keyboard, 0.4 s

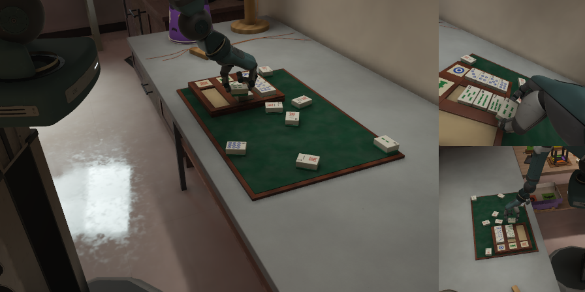R 27 464 1031, -7 96 26, 99 4 12, 25, tips 15 18 124, 15 73 125, 6 43 68. Base. Camera 1412, -3 53 85, 100 6 0

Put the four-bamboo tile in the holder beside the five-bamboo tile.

> a17 r1 w102 k3 q11 j4 x15 middle 0 0 -2
